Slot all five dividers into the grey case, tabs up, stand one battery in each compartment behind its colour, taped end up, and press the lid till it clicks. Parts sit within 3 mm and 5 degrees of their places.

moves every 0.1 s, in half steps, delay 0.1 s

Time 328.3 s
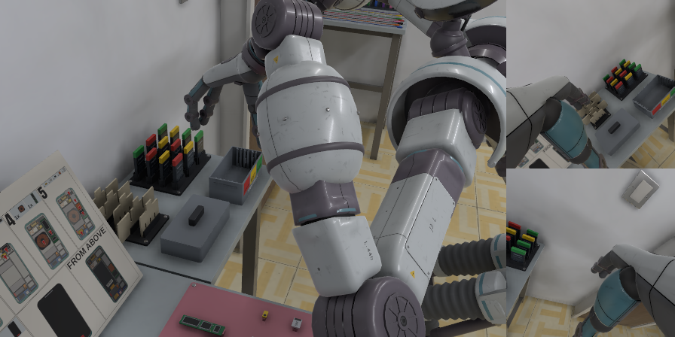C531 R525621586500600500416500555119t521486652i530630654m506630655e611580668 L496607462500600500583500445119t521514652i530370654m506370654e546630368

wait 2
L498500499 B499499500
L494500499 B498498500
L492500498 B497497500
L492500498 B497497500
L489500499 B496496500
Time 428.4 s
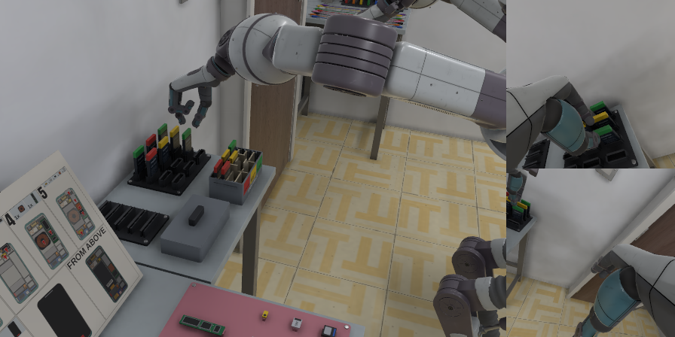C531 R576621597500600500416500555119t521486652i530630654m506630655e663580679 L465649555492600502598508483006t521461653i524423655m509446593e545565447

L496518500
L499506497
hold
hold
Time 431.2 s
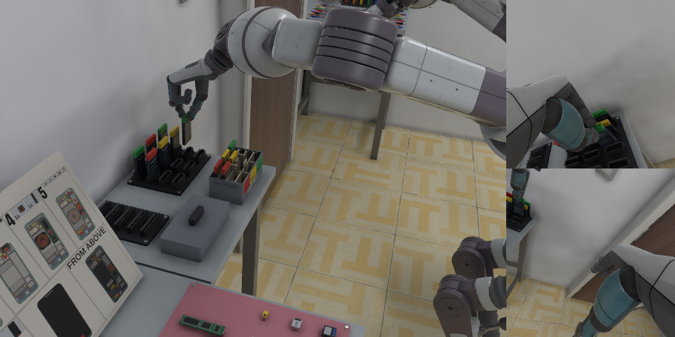C531 R576621597500600500416500555119t521486652i530630654m506630655e663580679 L465640555491600503598510483000t521454653i524430655m509446580e546561447

L564438473501500503500e527488444
L590474462501500503500
L605496456501500503500
L608500455501500503500
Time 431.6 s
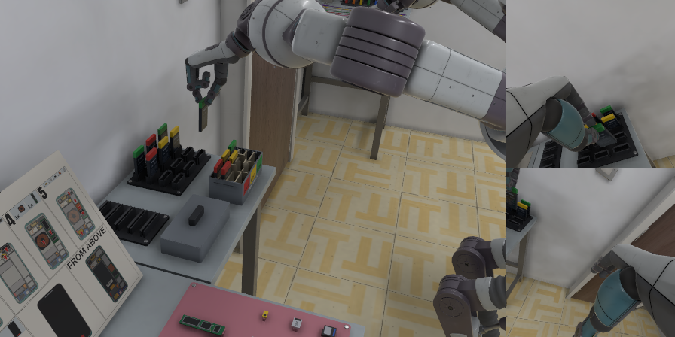C531 R576621597500600500416500555119t521486652i530630654m506630655e663580679 L481631548488599504598513484000t521454653i524430655m509444579e553560433

L604504458499500502500
L592506463499500502500
L563516475
L534526487498500499500
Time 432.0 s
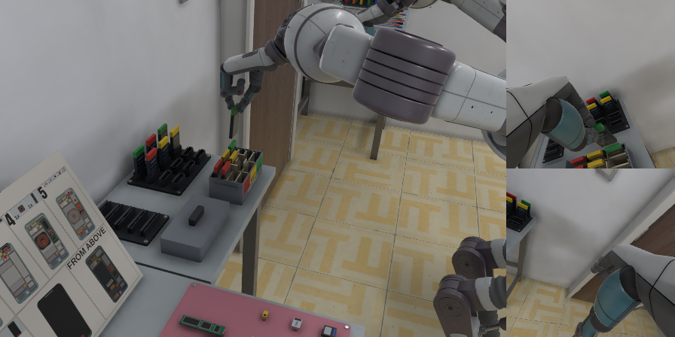C531 R576621597500600500416500555119t521486652i530630654m506630655e663580679 L499632540485599504597516484000t521454653i524430655m509444579e558563422

L512522495
hold
hold
hold
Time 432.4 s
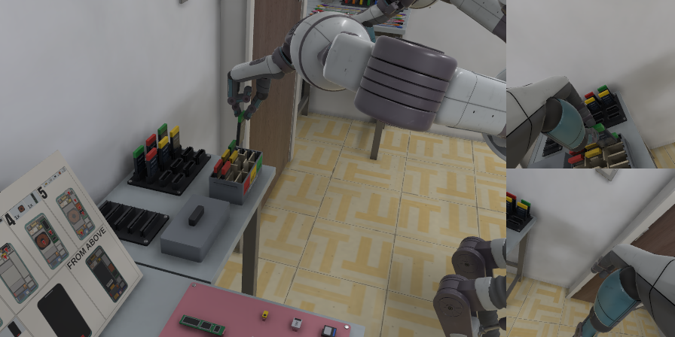C531 R576621597500600500416500555119t521486652i530630654m506630655e663580679 L501635539485599504597515484000t521454653i524430655m509444579e558565420

L501514498
L499532497
L497546496499498497500e490520502
L498552499
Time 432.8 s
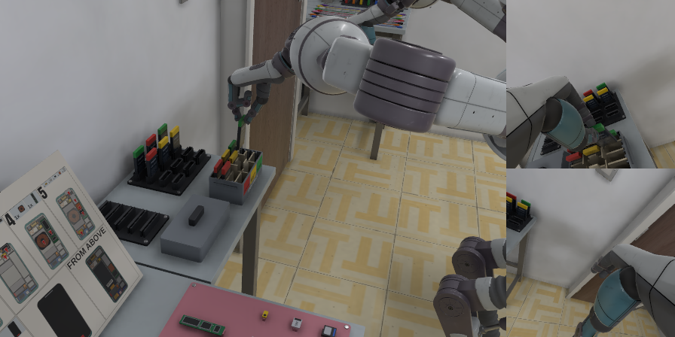C531 R576621597500600500416500555119t521486652i530630654m506630655e663580679 L501641539486599503598514484000t521454653i524430655m509444579e557567420

L500560500500500500500
L501560503
L502550501
L500536500
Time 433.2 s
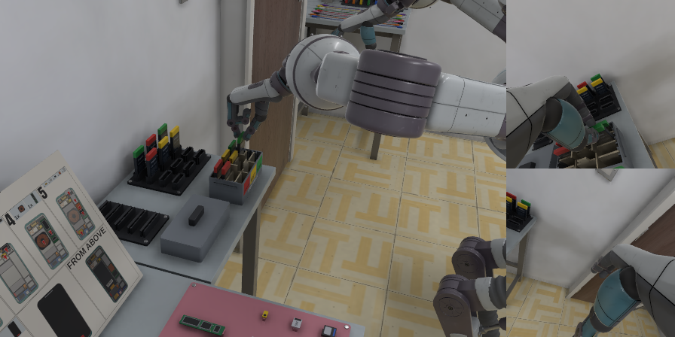C531 R576621597500600500416500555119t521486652i530630654m506630655e663580679 L501652539486599503598514484000t521454653i524430655m509444579e555570423

L500526500
L500520500
L502516501
L500514500
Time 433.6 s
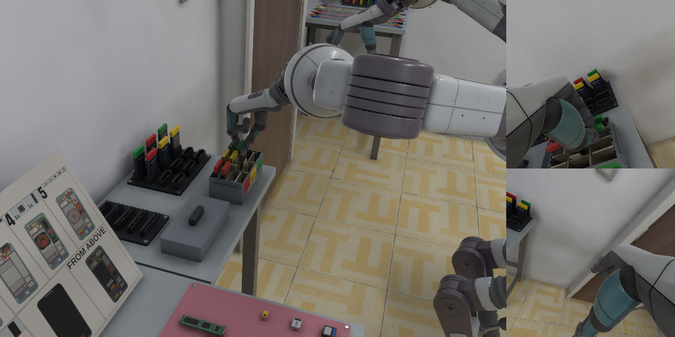C531 R576621597500600500416500555119t521486652i530630654m506630655e663580679 L501657539486599503598514484000t521454653i524430655m509444579e554572423

L500510500
hold
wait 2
Lt501494498i501506498
L500506500t500498499i500502499
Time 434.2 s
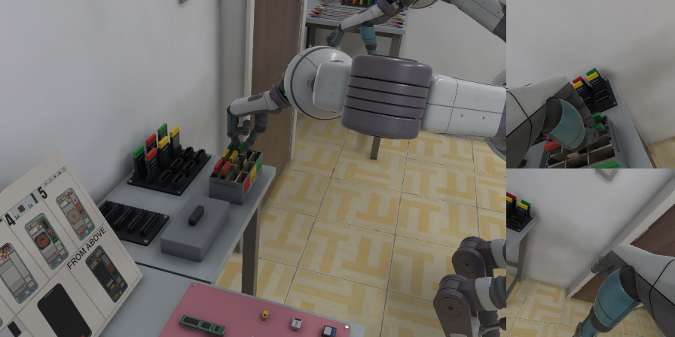C531 R576621597500600500416500555119t521486652i530630654m506630655e663580679 L501658539486599503598515484000t521454653i524430655m509444579e553572424

Lt500501500i500499500
hold
L501502498t500501500
L501496498t500501500i500499500
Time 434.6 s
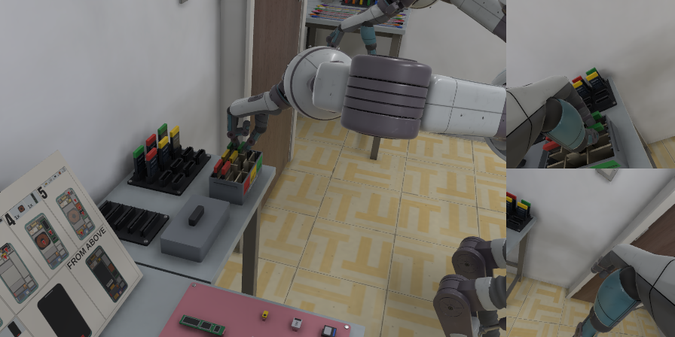C531 R576621597500600500416500555119t521486652i530630654m506630655e663581679 L501658539486599503598514484000t521455653i524428655m509444579e553572424

L503488499t500503500i499497500
L503478499t501507500i499493500m500501503
L498466499499500497500t500505500i499494500m500500505
L489458499499500493500t501500500i500500499m500503506
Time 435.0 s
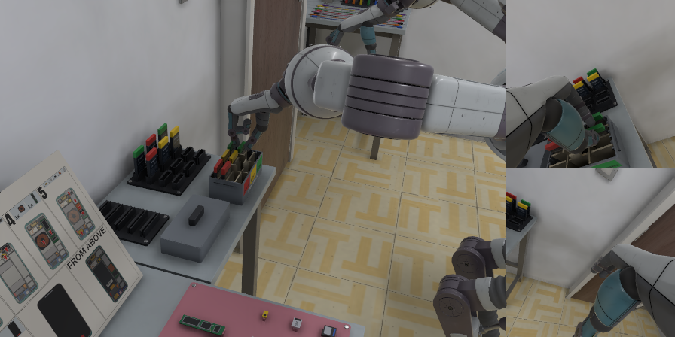C531 R576621597500600500416500555119t521486652i530630654m506630655e663580679 L501656539486599503598514484004t521459653i524425655m509445580e554571423

L459460492499500493500t500499500i500501500m500501508
L424470485498500495500i500501500m500499505
L400484479m500499505
L391496476
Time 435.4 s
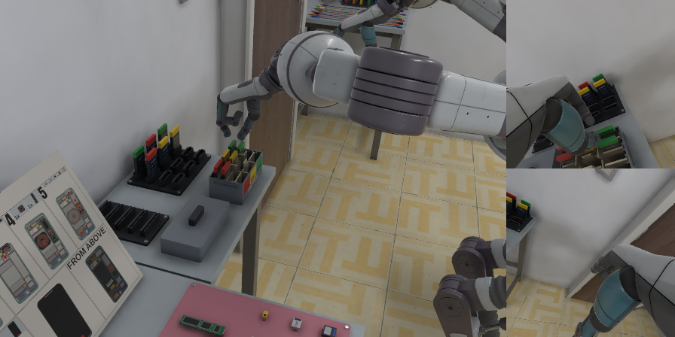C531 R577621597499600500416500555119t521486652i530630654m506630655e663580679 L494648537490599502598510484005t521460653i524423655m509446588e555569422

L387502474m499500503e487514511
L387500474m499500502
L389500475
L389502475m500500501
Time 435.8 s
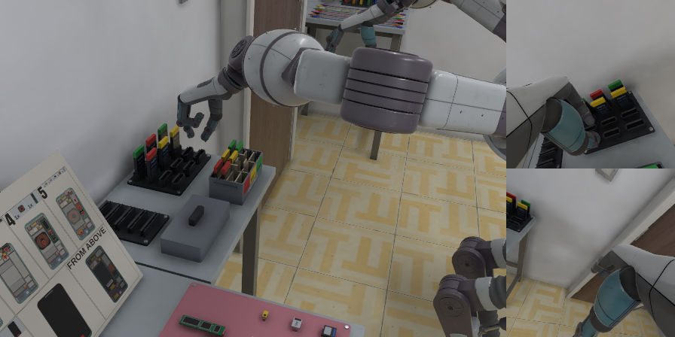C531 R576621597499600500416500555119t521486652i530630654m506630655e663580679 L467648532491600502598509484005t521460653i524423655m508446592e552570427

L395506476
L408514478
L440524486
L470530493
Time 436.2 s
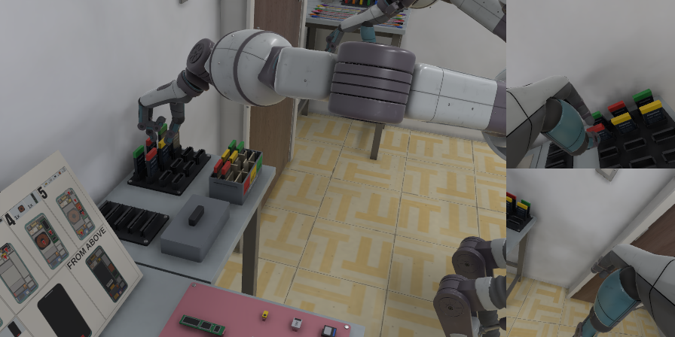C531 R576621597500600500416500555119t521486652i530630654m506630655e663580679 L449649528492600502598509484005t521460653i524423655m508446593e549570432

L492522498
hold
hold
hold
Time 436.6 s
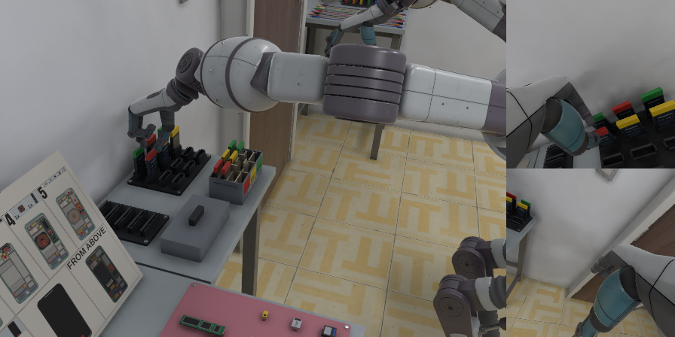C531 R576621597500600500416500555119t521486652i530630654m506630655e663580679 L445653527491600502598510484005t521460653i524423655m508446593e548572434

L497510501
L496518503500502500500
L496522503
L499520502t500499500i500502500
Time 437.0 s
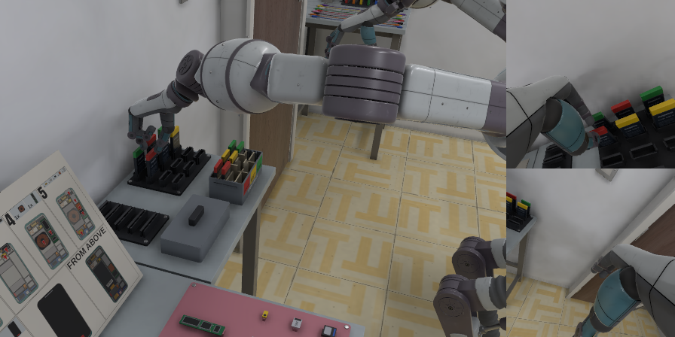C531 R576621597500600500416500555119t521486652i530630654m506630655e663580679 L444655527490600503598510483005t521460653i524423655m508446593e547573435

L500512500t500495500i501505500
L501506498i501506500
Lt500495500i501506500
Lt500496500i501506500
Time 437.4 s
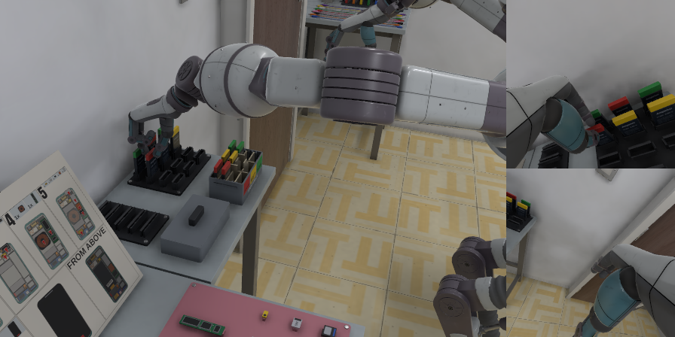C531 R576621597500600500416500555119t521486652i530630654m506630655e663580679 L444658527490600502598510483000t521456653i524428655m508446593e547573435

Lt500499499i500503499
Lt501495498i501505498m500500498
Lt501492497i501507497m500501496
hold
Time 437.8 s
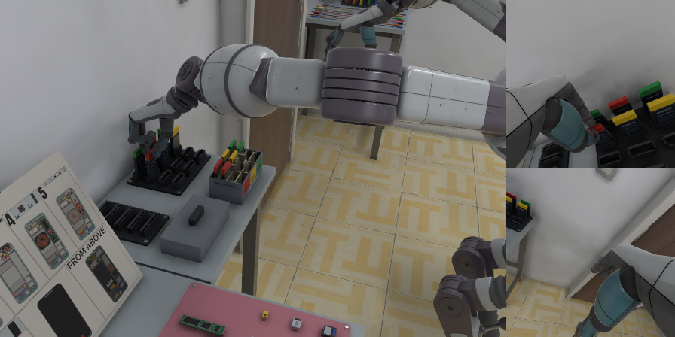C531 R576621597500600500416500555119t521486652i530630654m506630655e663580679 L444658527490600503598510483000t521456653i524430655m508446592e547573435

Li501507498m500500496
Lm500500496
L500496500m501500496
L500482500m501500496
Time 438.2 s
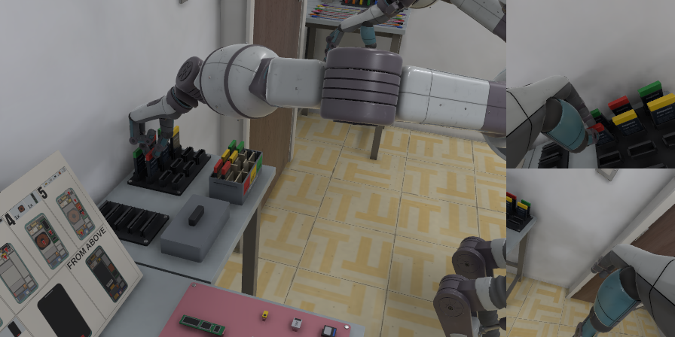C531 R576621597500600500416500555119t521486652i530630654m506630655e663580679 L444658527490600503598510483000t522455653i525430655m508446587e547573435

L500466500
L502442501m500500496
L502426501
L505408498
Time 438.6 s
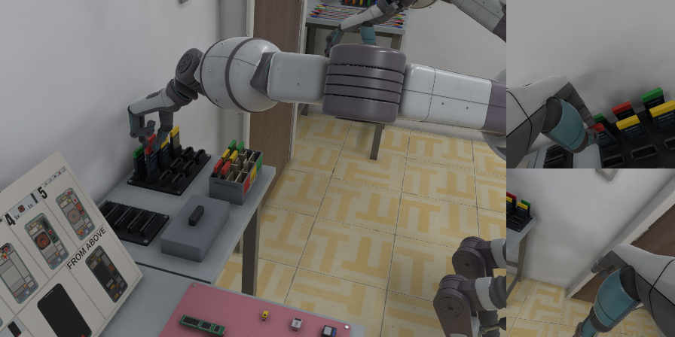C531 R576621597500600500416500555119t521486652i530630654m506630655e663580679 L444649527490599503598510483000t522455653i525430655m509446582e548570434

L516406495m500499498e520476479
L548430487499500502500e526488460
L579462479e534506436
L596486472501500503500m500499499e541516422
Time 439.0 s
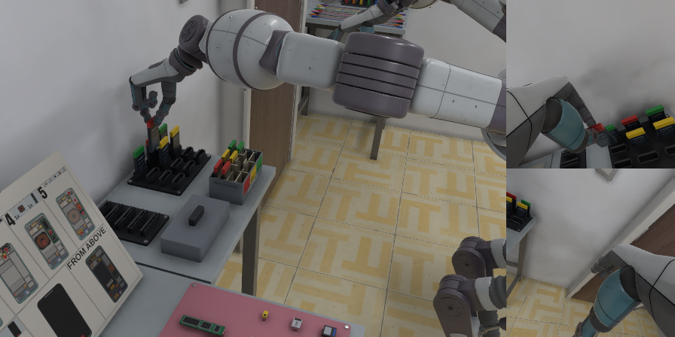C531 R576621597500600499416500555119t521486652i530630654m506630655e663581679 L451633525489599502598511483000t522455653i525430655m509445579e554567425

L602496470501500503500e542528421
L604502471501500503500
L604502471
L604502471499500502500
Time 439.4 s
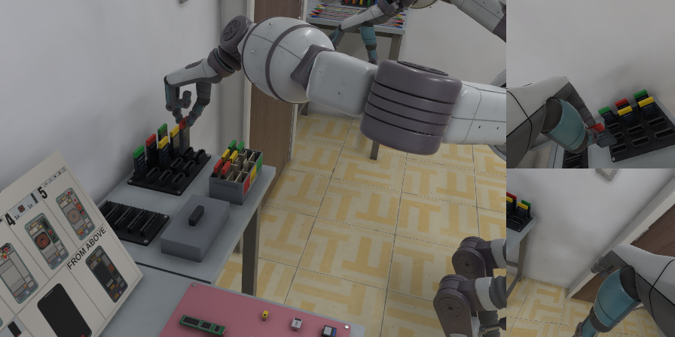C531 R576621597500600500416500555119t521486652i530630654m506630655e663581679 L472632519486599504598514483000t522455653i525430655m509444579e563575409

L603502473499500502500
L597506475500500500500
L585510477500500500500
L556518484500500500500
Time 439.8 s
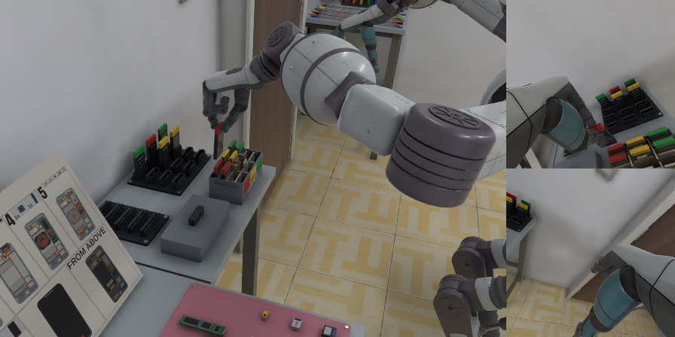C531 R576621597500600500416500555119t521486652i530630654m506630655e663581679 L491632514484599504597517483000t522455653i525430655m509444579e569584399

L527524492
L508518498
L502508501
hold
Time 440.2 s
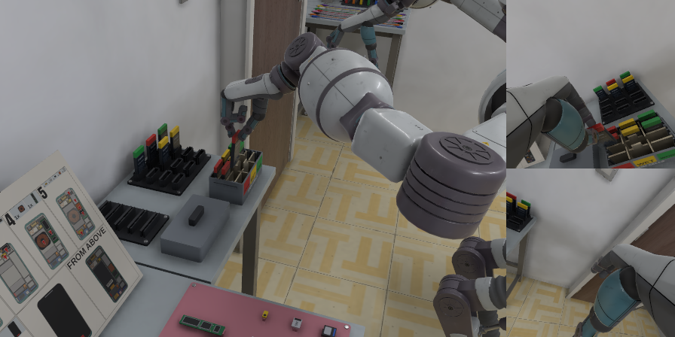C531 R576621597500600500416500555119t521486652i530630654m506630655e663580679 L498635512483599504597517483000t522455653i525430655m509444579e572590395

hold
L502514501499498502500
L503530504500496504500
L503546504
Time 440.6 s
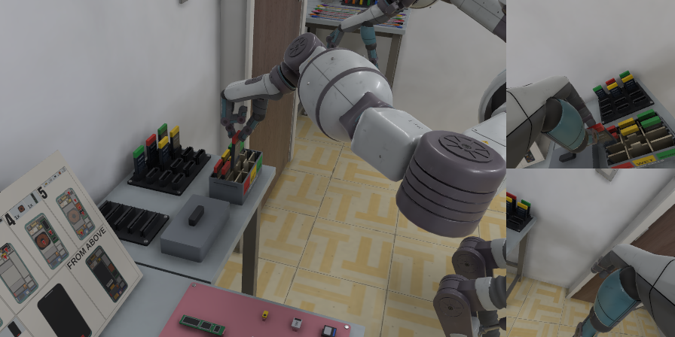C531 R576621597500600500416500555119t521486652i530630654m506630655e663580679 L498637512483598504597518484000t522455653i525430655m509444579e572590395

L501552503
L500558500499500502500
L501558498
L501548498
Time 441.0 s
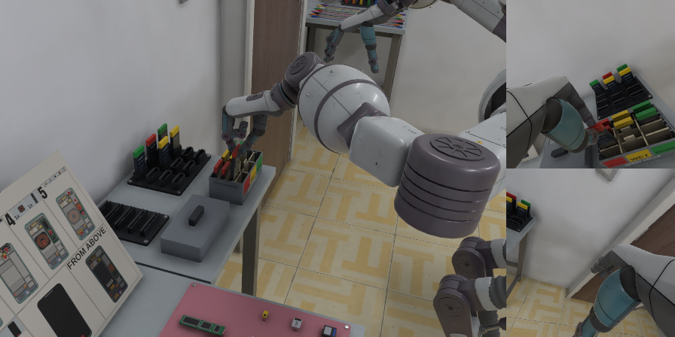C531 R576621597500600500416500555119t521486652i530630654m506630655e663580679 L498649512481598503597519485000t522455653i525430655m509444579e571592396

L501536498
L501524498
L500518500
L500516500
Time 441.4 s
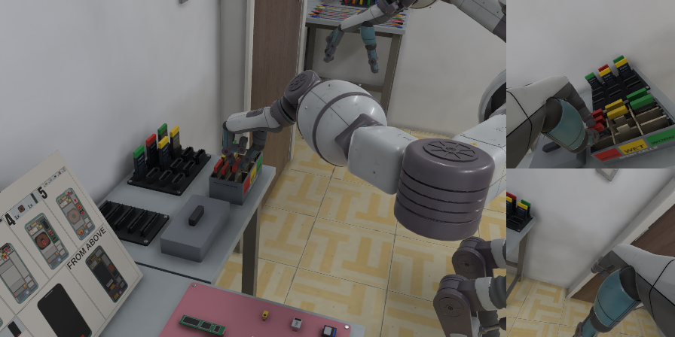C531 R576621597500600500416500555119t521486652i530630654m506630655e663580679 L499655512481598503597519485000t522455653i525430655m509444579e571593396

L500514500
L500508500
hold
hold
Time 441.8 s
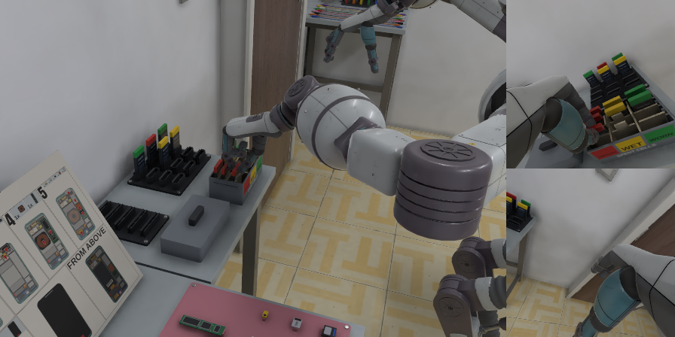C531 R576621597500600500416500555119t521486652i530630654m506630655e663580679 L498658512481598503597519485000t522455653i525430655m509444579e570593396

L500502500t501495499i501506498
Lt500498500i500502500
L500502500t500501500i500499500
hold
L502500501t500501500i500499500
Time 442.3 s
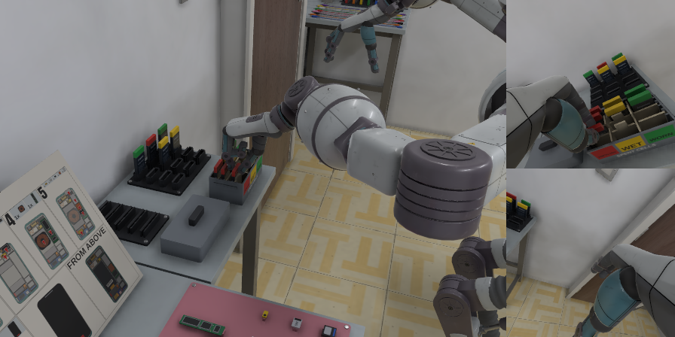C531 R576621597500600500416500555119t521486652i530630654m506630655e663580679 L499658512481598503597519485000t521456653i524429656m509444579e570593396

L503496499t500501500i500499500
L503488499t501503500i500497500
L501478498501500498500t500506500i499493499m500501503
L497468501499500493500t500505500m500500505
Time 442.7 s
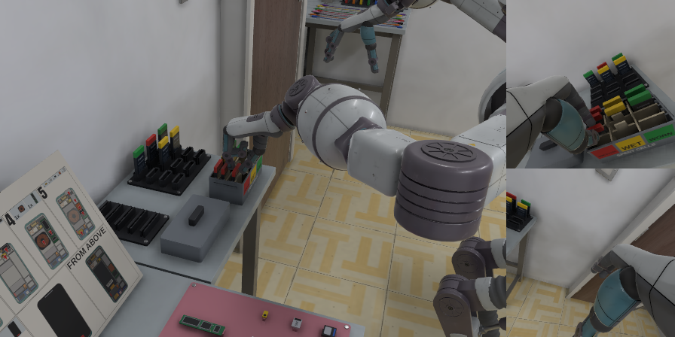C531 R576621597500600500416500555119t521486652i530630654m506630655e663580679 L499657512481598503597519485002t522458653i524427655m509444579e571593396

L490460506499502488500t499500500i500499500m500503507e494484508
L463460523498502487500t500499500i500501500m499501508
L434470539498502487500m499499505
L412482555m500499505
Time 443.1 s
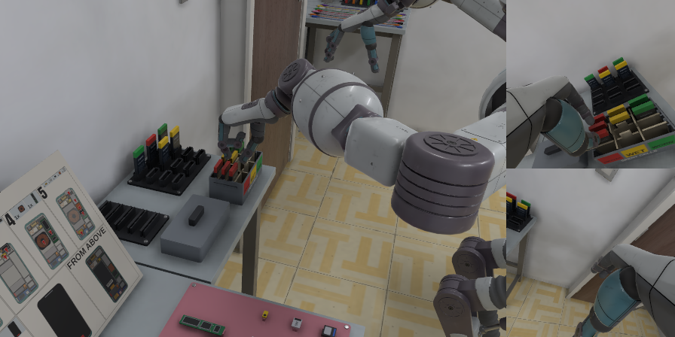C531 R577621596499600500416500555119t521486652i530630654m506630655e663580679 L494649515489599503598512484005t521460653i524424655m509447588e566583402

L404494560
L403500559m500500503
L403500559m500500502
L402500561
